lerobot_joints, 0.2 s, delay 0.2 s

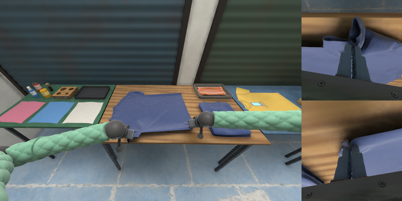R joints 82 66 -115 130 39 -60 77, 606 -301 854, 42 3 -91, -6 100 0, 4. L joints 39 52 -68 142 32 -88 63, 512 139 895, 41 -12 -90, 27 96 0, 4. Torso joints 746. Base. Head 0 41. Camera 145 -1 1513, 75 0 -66, 0 -100 0
{"right_j1.pos": 82.3, "right_j2.pos": 66.0, "right_j3.pos": -114.9, "right_j4.pos": 129.7, "right_j5.pos": 39.3, "right_j6.pos": -59.8, "right_j7.pos": 77.3, "right_grip.pos": 3, "left_j1.pos": 38.6, "left_j2.pos": 52.0, "left_j3.pos": -67.8, "left_j4.pos": 141.6, "left_j5.pos": 32.3, "left_j6.pos": -88.2, "left_j7.pos": 62.8, "left_grip.pos": 4, "t1.pos": 746.4, "forward.pos": 0.0, "left.pos": 0.0, "turn_left.pos": 0.0, "pan.pos": 0.1, "tilt.pos": 41.2}

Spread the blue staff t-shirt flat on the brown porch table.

{"right_j1.pos": 83.9, "right_j2.pos": 65.0, "right_j3.pos": -114.6, "right_j4.pos": 128.5, "right_j5.pos": 45.2, "right_j6.pos": -60.9, "right_j7.pos": 74.4, "right_grip.pos": 0, "left_j1.pos": 40.7, "left_j2.pos": 50.7, "left_j3.pos": -66.7, "left_j4.pos": 140.7, "left_j5.pos": 37.6, "left_j6.pos": -90.7, "left_j7.pos": 61.8, "left_grip.pos": 5, "t1.pos": 746.5, "forward.pos": 0.0, "left.pos": 0.0, "turn_left.pos": 0.0, "pan.pos": 0.1, "tilt.pos": 41.1}
